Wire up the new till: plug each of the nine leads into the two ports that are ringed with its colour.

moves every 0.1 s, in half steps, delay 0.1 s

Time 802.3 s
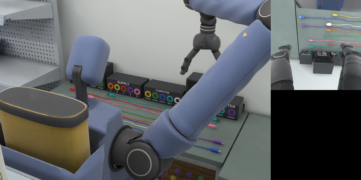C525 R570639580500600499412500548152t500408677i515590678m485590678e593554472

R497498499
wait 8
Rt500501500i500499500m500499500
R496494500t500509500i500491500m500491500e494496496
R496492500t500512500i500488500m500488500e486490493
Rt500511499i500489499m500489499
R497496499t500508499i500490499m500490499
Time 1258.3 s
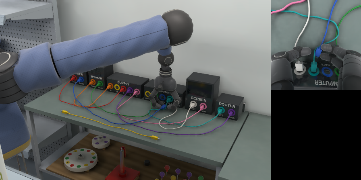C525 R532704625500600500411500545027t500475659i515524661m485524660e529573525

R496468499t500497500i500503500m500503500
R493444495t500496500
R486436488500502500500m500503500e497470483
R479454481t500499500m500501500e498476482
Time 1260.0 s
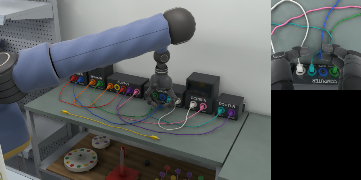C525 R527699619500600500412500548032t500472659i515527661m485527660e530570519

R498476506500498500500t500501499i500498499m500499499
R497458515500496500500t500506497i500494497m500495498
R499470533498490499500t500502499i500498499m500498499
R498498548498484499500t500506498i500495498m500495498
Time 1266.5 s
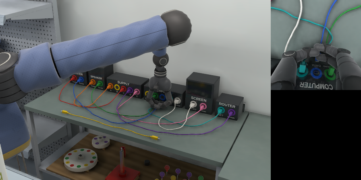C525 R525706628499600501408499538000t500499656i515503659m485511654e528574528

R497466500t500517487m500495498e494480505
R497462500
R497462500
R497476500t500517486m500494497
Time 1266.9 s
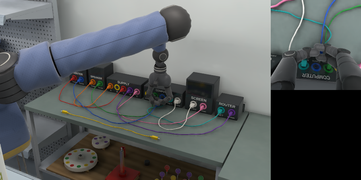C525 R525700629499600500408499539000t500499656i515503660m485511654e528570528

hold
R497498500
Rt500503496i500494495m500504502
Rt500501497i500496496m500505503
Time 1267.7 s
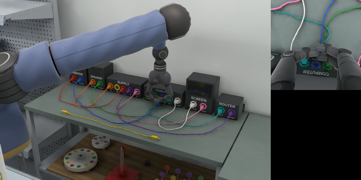C525 R525698629500600500408500539000t500498654i515505658m485514656e527569528

Rt500493503i500504502m500507503
hold
Rt500495502
R497496500t500497501i500503501
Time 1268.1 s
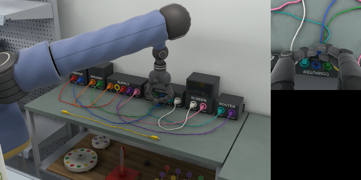C525 R525698628500600500408500539001t500491657i515508659m485521659e527569528

R497494500t500492501i500508501m500502500
Rt500485501i500515501m500503501
R497494498t500485501i500515500
Ri500510500
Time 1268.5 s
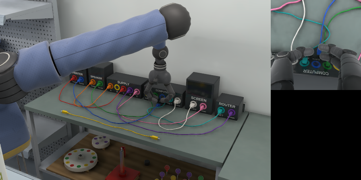C525 R525697629500600500408500539019t500480658i515519660m485523660e527569528

Rt500496500i500504500
R497498500t500499500
hold
Rt500501500
Ri500499500
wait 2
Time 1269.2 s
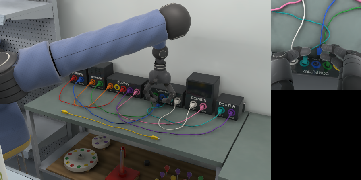C525 R525697628500600500408500539028t500474658i515525660m485524660e527568528

R497470491500506500500t500501500i500499500m500499500
R495444479500512500500t500506498i500495498m500495498
R494440464500522500500t500502499i500498499m500498499
R492458453500530500500t500507498i500494498m500494498
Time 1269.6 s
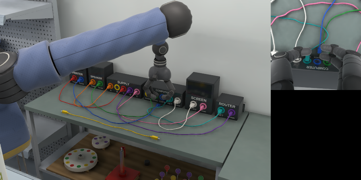C525 R525690626500600500410500544022t500477657i515522659m485521659e528566524

R491476450500534500500t500500501i500499500m500499500e508496457
R492492453500536500500t500504499i500496499m500496499
R492498453499538502500t500497502i500503502m500503502
R492498453499538502500
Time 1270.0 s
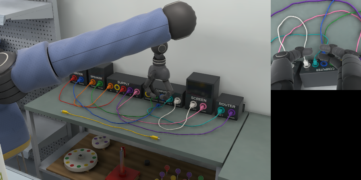C525 R524686616500600501424500565015t500480657i515519659m485518658e529564514

R491498450497536500500i500503501
R490498452500536500500
R492496453500536500500
R493498451499536502500e505508457
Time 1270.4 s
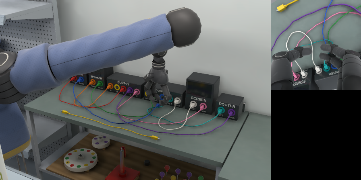C525 R522686605500600501445500583022t500477659i515522660m485521660e532567503

R493498451499536502500
R492498453500538500500
R490496452500536500500
R493496451500536500500
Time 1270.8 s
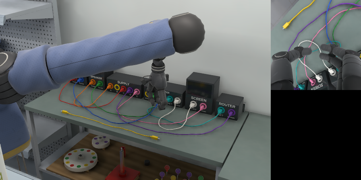C525 R521687595500600501469499595022t500477659i515522660m485522660e533569493

R493498451499536502500
R492498453497536500500e501508457
R492500453498536499500e499508456
R490500452500536500500e499514453
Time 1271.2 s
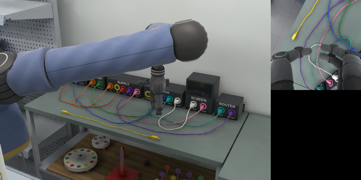C525 R520686585500600500496500600022t500477659i515522660m485522660e533571483

R491506447499536502500e499520448
R492510445499536502500e499522446
R491522440500536500500e497530444
R490534437500536500500e497536442
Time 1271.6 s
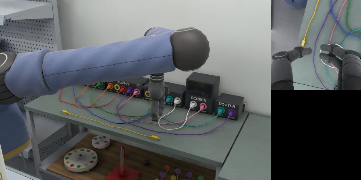C525 R519689573500600500523500597022t500477659i515522660m485522660e532574472

R489546436500532500500e495536441
R492546445500524500500
R491528467500514500500
R495508489
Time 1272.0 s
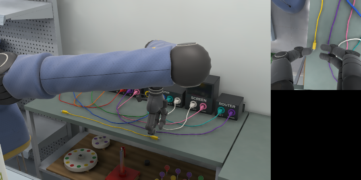C525 R517698561500600500543500591022t500477659i515522660m485522660e532581460

hold
hold
R488512504
R481526506499498502500
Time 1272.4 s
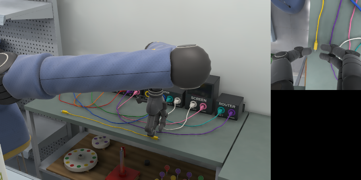C525 R517699561500600500543500590022t500477659i515522660m485522660e531582459

R482532505
R489528505
R494526501
R496522499501500498500
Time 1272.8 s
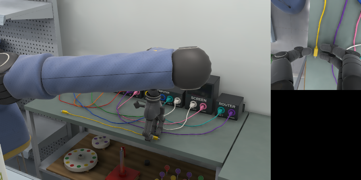C525 R514706562499600499542501591022t500477659i515522660m485522660e533584462

R498514499
hold
hold
R498498499i500500501
